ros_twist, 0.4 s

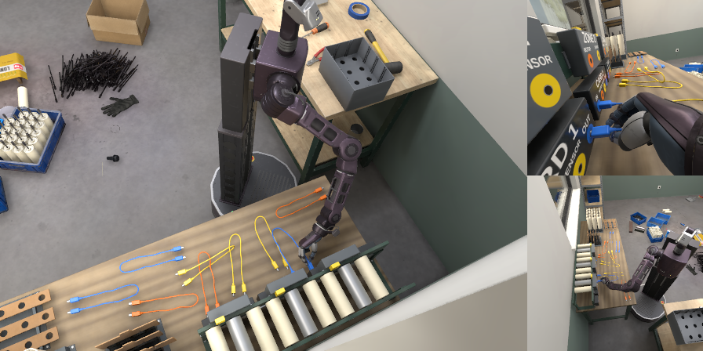R 328 -530 809, 30 -70 -65, -92 -39 1, 0, tips 6 35 102, 21 48 105, 6 44 105, -8 35 48, -18 35 43. Base. Camera 162 -1010 2232, -6 49 -87, 96 26 8

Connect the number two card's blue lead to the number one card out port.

twist: {linear: {x: -0.017, y: 0.018, z: 0.000}, angular: {x: 0.00, y: 0.00, z: 0.00}}
gripper: {position: 0.000}
thumb: {thumb_x: -0.002, thumb_y: -0.007, thumb_z: 0.003}
index: {index_x: 0.000, index_y: 0.004, index_z: 0.000}
middle: {middle_x: 0.001, middle_y: 0.006, middle_z: 0.003}
ring: {ring_x: 0.001, ring_y: 0.003, ring_z: -0.002}
little: {little_x: 0.000, little_y: 0.000, little_z: 0.000}
cmd_vel: {linear: {x: 0.000, y: 0.000}, angular: {z: 0.000}}
